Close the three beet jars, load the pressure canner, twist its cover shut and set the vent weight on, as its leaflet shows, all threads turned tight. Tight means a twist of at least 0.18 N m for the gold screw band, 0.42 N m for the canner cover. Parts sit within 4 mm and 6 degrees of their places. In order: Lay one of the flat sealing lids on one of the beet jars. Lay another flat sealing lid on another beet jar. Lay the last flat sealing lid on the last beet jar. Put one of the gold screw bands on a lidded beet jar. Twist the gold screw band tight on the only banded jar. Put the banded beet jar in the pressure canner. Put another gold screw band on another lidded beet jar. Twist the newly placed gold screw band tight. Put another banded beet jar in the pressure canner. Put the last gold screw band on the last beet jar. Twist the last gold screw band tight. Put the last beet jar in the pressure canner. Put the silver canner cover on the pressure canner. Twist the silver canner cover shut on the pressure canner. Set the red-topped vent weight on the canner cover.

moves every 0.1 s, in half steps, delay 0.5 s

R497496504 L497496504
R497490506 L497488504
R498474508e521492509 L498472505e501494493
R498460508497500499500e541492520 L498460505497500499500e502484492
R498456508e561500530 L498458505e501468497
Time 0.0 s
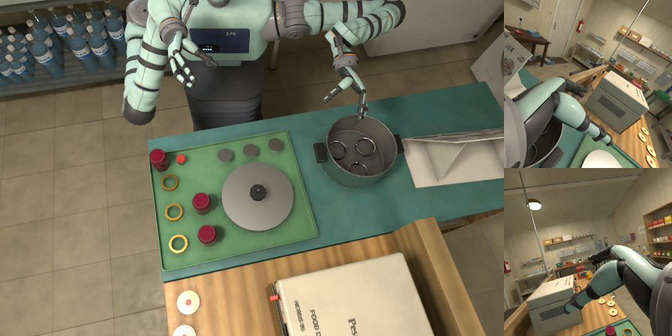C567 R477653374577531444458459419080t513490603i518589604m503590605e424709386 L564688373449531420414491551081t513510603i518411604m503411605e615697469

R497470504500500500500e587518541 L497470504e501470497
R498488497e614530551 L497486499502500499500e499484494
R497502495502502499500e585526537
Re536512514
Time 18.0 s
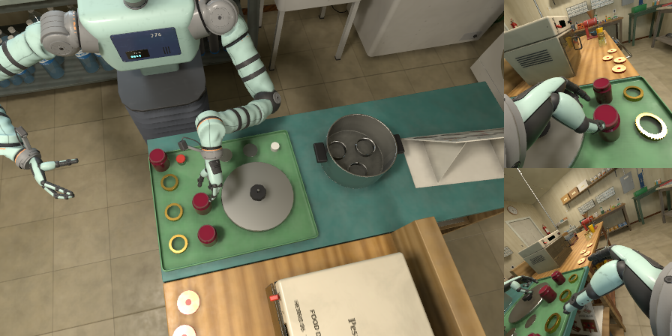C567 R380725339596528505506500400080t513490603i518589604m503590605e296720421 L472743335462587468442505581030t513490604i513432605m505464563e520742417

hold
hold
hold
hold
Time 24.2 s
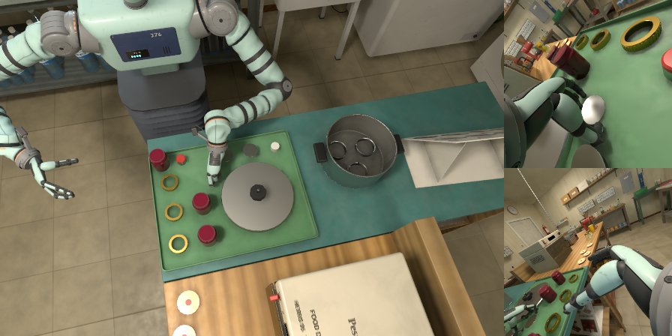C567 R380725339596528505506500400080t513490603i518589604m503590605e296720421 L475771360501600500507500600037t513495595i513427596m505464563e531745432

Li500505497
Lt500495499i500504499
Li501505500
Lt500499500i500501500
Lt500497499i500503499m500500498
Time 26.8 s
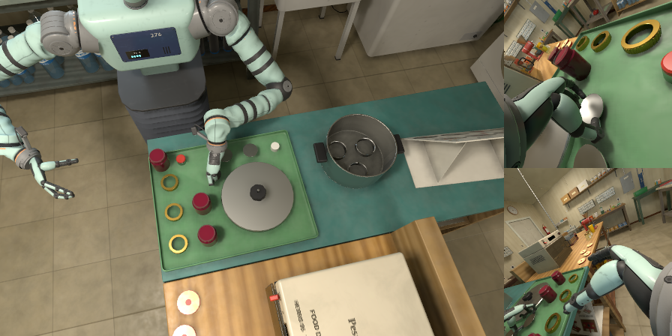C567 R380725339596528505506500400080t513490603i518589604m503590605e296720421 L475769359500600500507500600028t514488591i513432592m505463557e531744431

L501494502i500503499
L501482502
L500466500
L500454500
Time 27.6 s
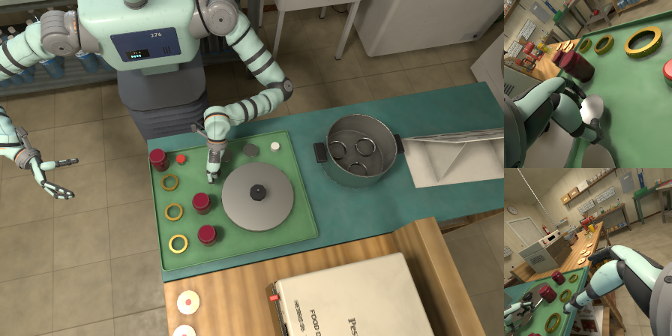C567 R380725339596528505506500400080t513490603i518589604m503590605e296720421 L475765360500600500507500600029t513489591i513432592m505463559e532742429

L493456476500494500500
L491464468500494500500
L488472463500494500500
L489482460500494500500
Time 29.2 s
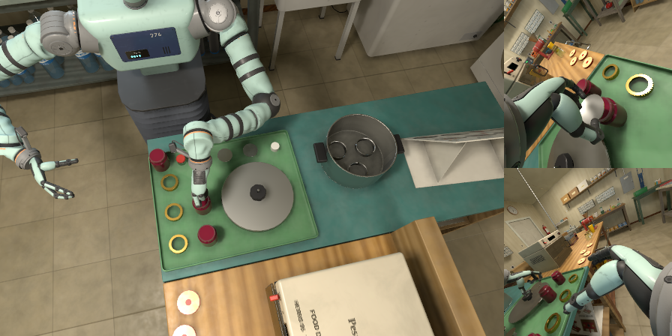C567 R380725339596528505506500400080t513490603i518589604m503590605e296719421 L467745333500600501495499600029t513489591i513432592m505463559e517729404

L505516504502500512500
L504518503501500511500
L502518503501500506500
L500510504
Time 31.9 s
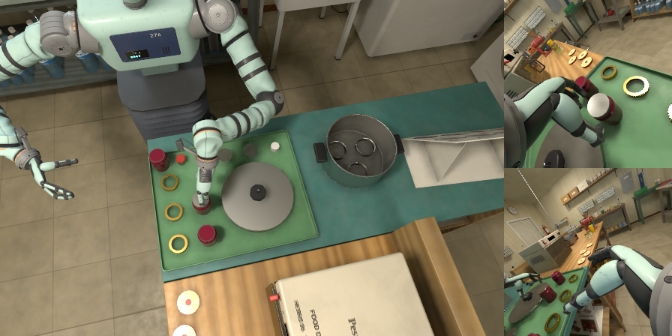C567 R380725339596528506506500400080t513490603i518589604m503590605e296719421 L470745338485599500494499600040t512497597i513424598m505463562e521731408

L536536588498502522500e515526636
L527534560498500517500
L514532533500500512500
L505520513
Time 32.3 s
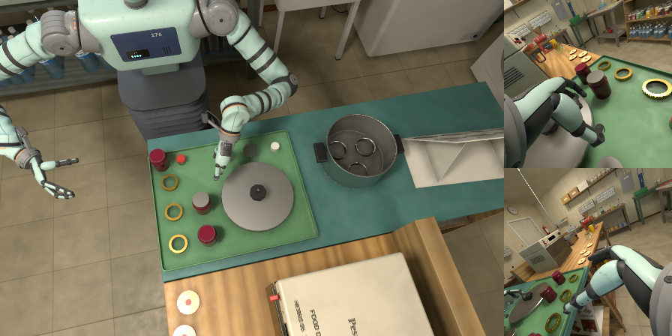C567 R380725339596528505506500400080t513490603i518589604m503590605e296720421 L478748360465594495495503600040t512497597i513424598m505463562e535740432

hold
L501498502500500500500
hold
hold
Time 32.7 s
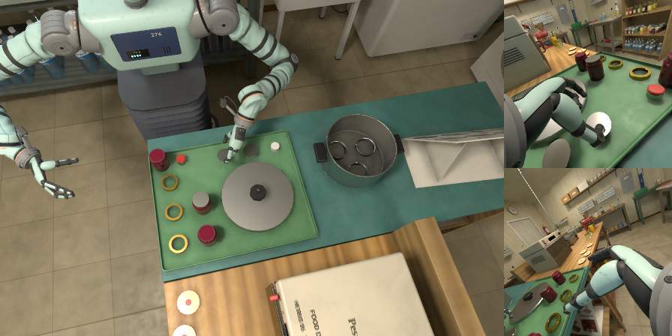C567 R380725339596528505506500400080t513490603i518589604m503590605e296720421 L485756375452587493495505600040t512497597i513424598m505463562e538747460

Lt501502502i500498502
Lt501506505i500494505
Lt502510506i500491506
Lt502511504i500490504
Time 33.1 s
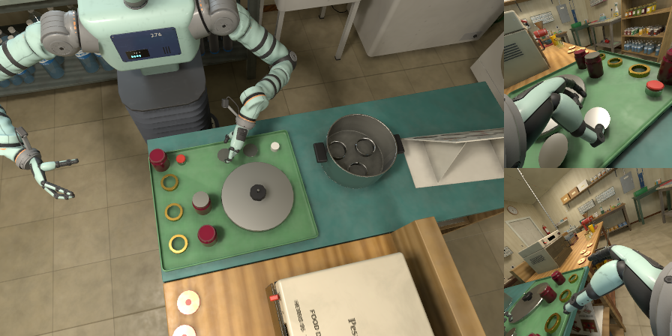C567 R380725339596528505506500400080t513490603i518589604m503590605e296720420 L485758376450587494495505600040t512497597i513424598m505463562e537748464

Lt500508502i500496502
Lt499504500i500497500
hold
Lt499500500
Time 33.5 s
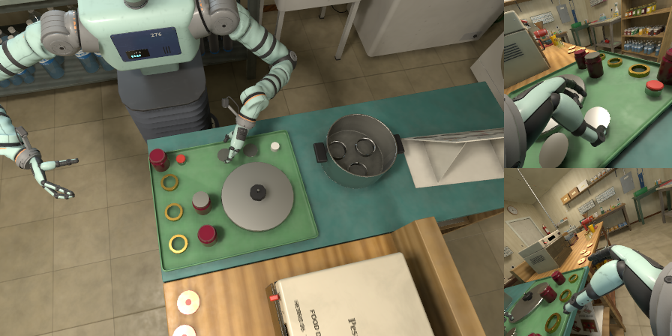C567 R380725339596528505506500400080t513490603i518589604m503590605e296720420 L485758376450587494495505600047t513501600i513419602m505463562e537748464

Lt499495502i500502501
Lt499490501i500508501
Lt500488501i500511502
Lt500495500i500507501
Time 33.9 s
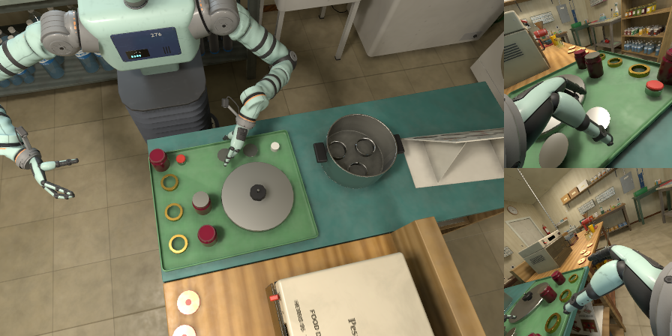C567 R380725339596528505506500400080t513490603i518589604m503590605e296720420 L485758376450587494495505600061t513511603i513412604m505463562e537748464

Lt500497500i500505500
Lt500498500i500502500
Lt501486501i501512501m500500499
Lt500498500i500501500m500500501
Lt500490500i500510500m500500499
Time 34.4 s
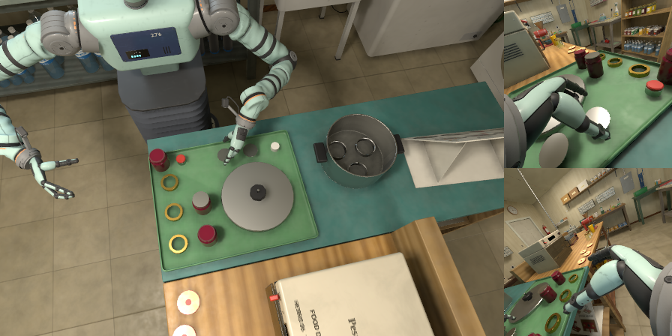C567 R380725339596528505506500400080t513490603i518589604m503590605e296720420 L485758376450587494495505600048t513502605i513419605m505463562e537748464

Lt500505499i500496499m500500501
Lt500494500i500506500m500500499
Lt500506499i500494499m500500501
hold
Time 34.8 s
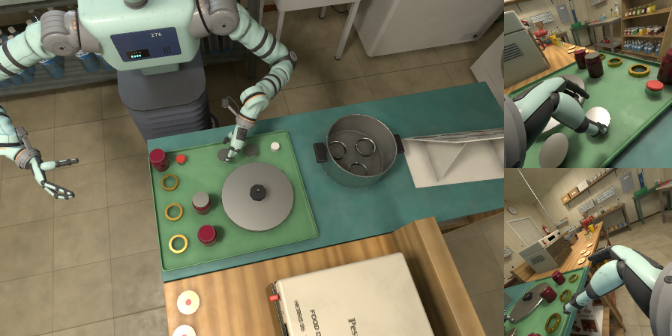C567 R380725339596528505506500400080t513490603i518589604m503590605e296720420 L485758376450587494495505600035t513493605i513428606m505463562e537748464

hold
Lt500503500
hold
hold
L498498501
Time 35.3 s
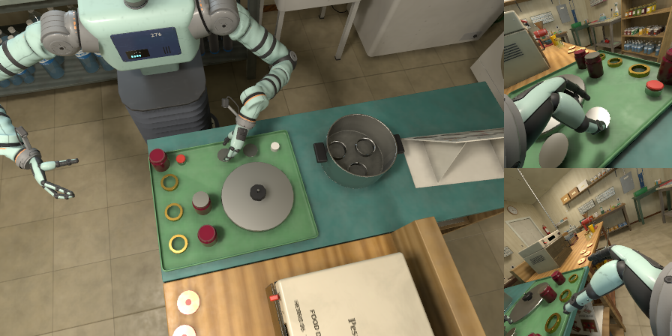C567 R380725339596528505506500400080t513490603i518589604m503590605e296720420 L485758376450587494495505600034t513492605i513429606m505463562e537748464

hold
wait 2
L501514502
L502530503
L502532503
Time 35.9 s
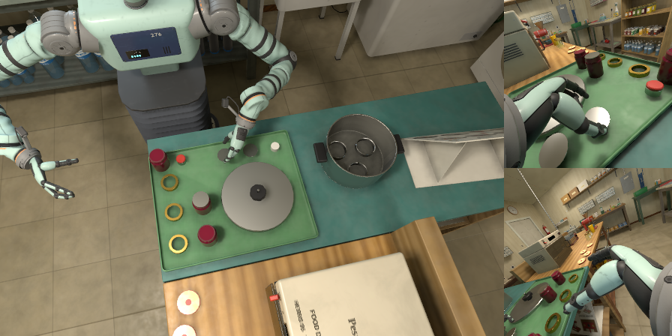C567 R380725339596528505506500400080t513490603i518589604m503590605e296720420 L485758376450587494495505600041t513497604i513424605m505463563e537748464

L501528502
L501516502
hold
hold
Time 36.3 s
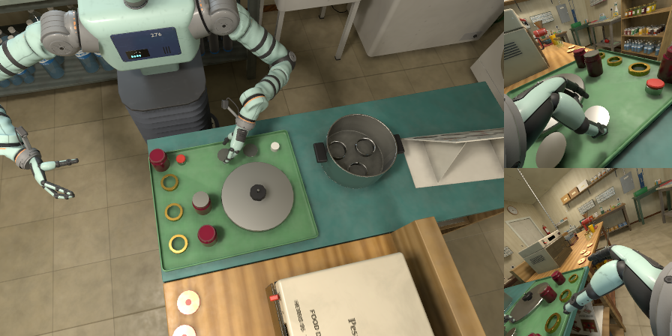C567 R380725339596528505506500400080t513490603i518589604m503590605e296720420 L485760376450587494495504600041t513497605i513424605m505463563e536749464

Lt500497500i500504500
Lt500495500i500507500
hold
Lt500496500i500504500
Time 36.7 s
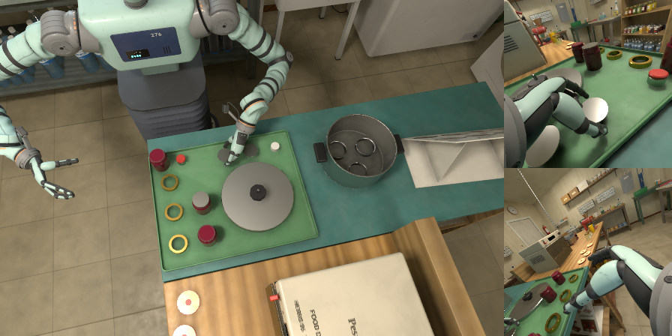C567 R380725339596528505506500400080t513490603i518589604m503590605e296720420 L485766376450587494495505600041t513497605i513424605m505463563e534751467

Lt500497500
Lt500497500
Lt500501500i500502500m500500499
Lt500501500i500503500
hold
Lt500499500m500500499
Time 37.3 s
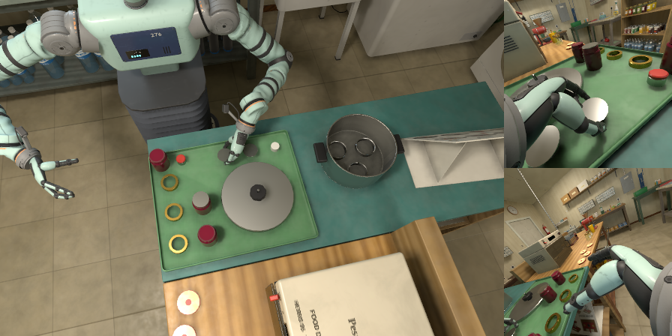C567 R380725339596528505506500400080t513490603i518589604m503590605e296720420 L485766376450587494495505600033t513493604i513431605m505463563e534751467

hold
L499494503
L497480502
L491464500500502500500
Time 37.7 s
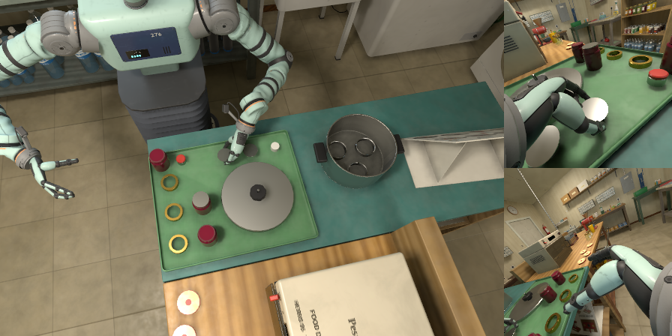C567 R380725339596528505506500400080t513490603i518589604m503590605e296720420 L485766376450587494495505600032t513492605i513432605m505463562e534751467

L466452496e503498460
L439446493e490506437
L417452491501502502500e479510422
L405462489
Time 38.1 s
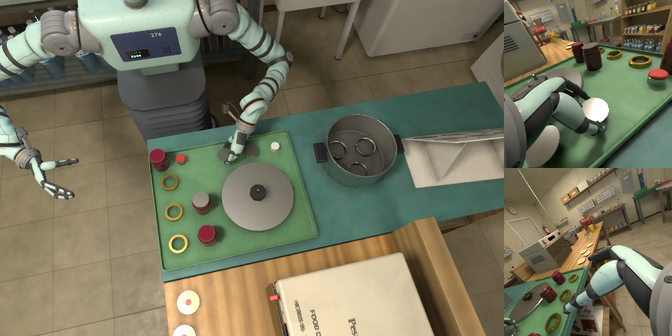C567 R380725339596528505506500400080t513490603i518589604m503590605e296720420 L485765376450587494495505600032t513493604i513433605m505463561e534751467

L402468489
L401470491498502501500
L401468491e433510414
L403470490e426506418
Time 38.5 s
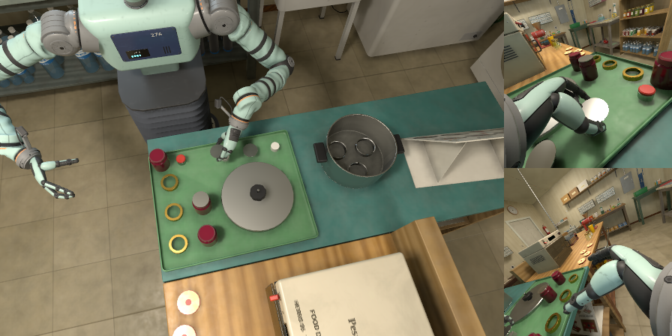C567 R381725339596528505506500400080t513490603i518589604m503590605e296720420 L477756375451587494496505600032t513493604i513433605m505463561e534750458

L407474490500502500500e427500427
L415480492
L442494496
L469508499499502503500
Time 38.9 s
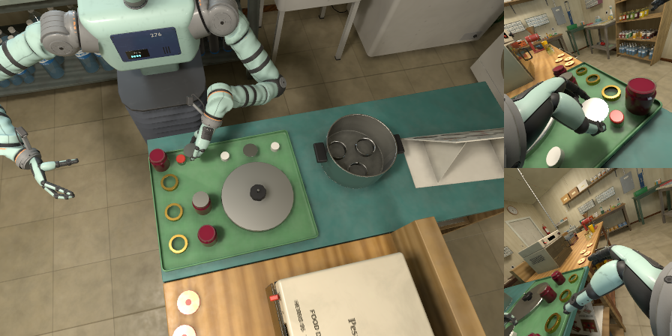C567 R380725339596528505506500400080t513490603i518589604m503590605e296720420 L455749372450586495497504600032t513493604i513433605m505463561e525753438

L489508501
hold
hold
hold
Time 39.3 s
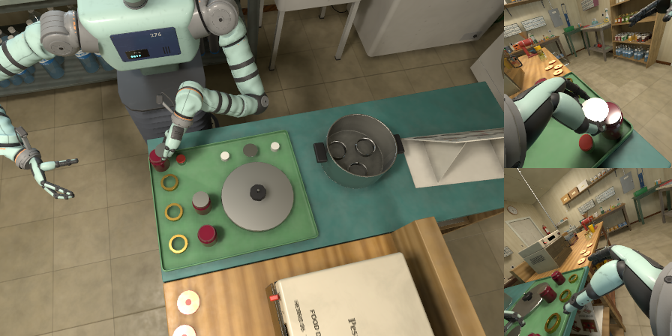C567 R380725339596528505506500400080t513490603i518589604m503590605e296719420 L435744369450587495498504600032t513493604i513433605m505463561e509753422

L501508502501500502500
L501518502500500504500
L504522503
L502518503
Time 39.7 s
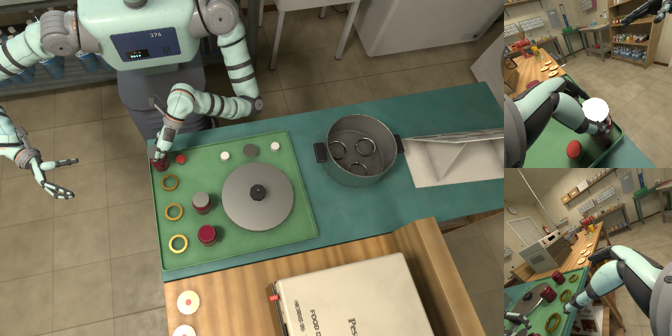C567 R380725339596528505506500400080t513490603i518589604m503590605e296719420 L430746369450586496499504600032t513493604i513433605m505463561e506754421

L502510503
hold
L501500502
hold
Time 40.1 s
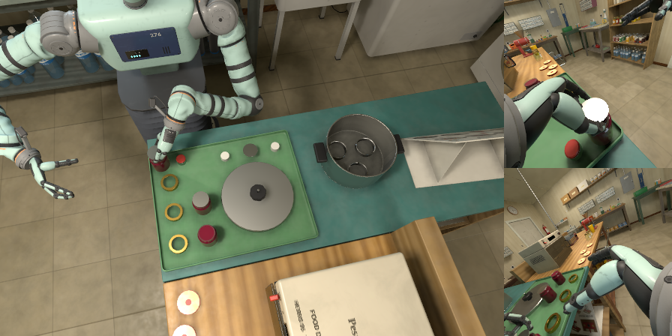C567 R380725339596528505506500400080t513490603i518589604m503590605e296719420 L430748369448585496499504600032t513493604i513433605m505463561e507755423

hold
Lt500499500i500501500
Lt500501500i500499500
Lt500502500
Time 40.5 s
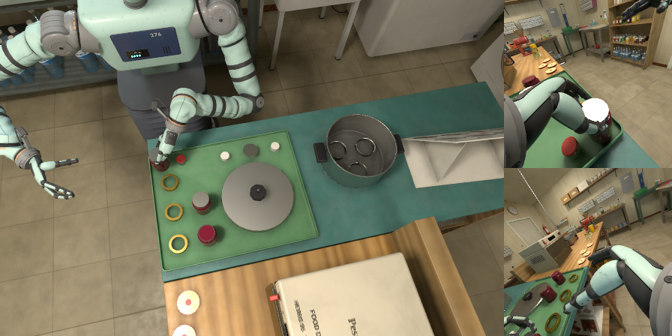C567 R380725339596528505506500400080t513490603i518589604m503590605e296719420 L430751369448585496499504600032t513493604i513432605m505463561e507756425

Lt500503500i500498500
Lt500503500i500497500
Lt500504500i500494500
Lt500502500m500500501
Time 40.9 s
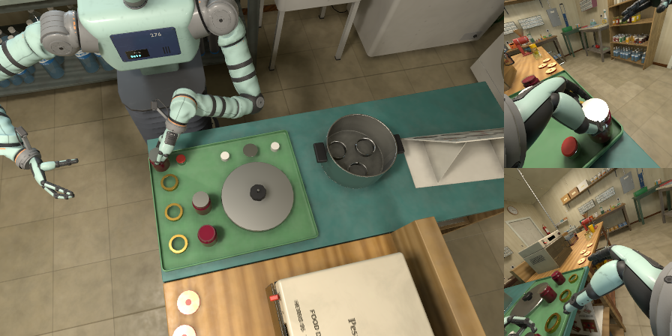C567 R380725339596528505506500400080t513490603i518589604m503590605e296719420 L430751369448585496499504600033t513493604i513432605m505463561e507756425

hold
hold
L504494503
L511482503500506500500
